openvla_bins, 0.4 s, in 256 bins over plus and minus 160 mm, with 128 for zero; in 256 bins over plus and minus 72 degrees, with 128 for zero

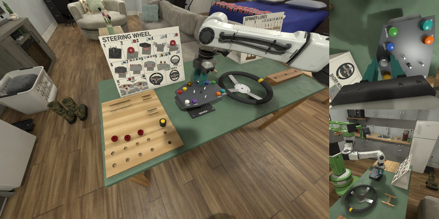R 174 -148 559, 0 63 78, 38 72 -58, 35. Base. Camera 446, 0 -63 -78

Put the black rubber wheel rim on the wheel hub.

130 120 118 128 129 129 89 128 128 128
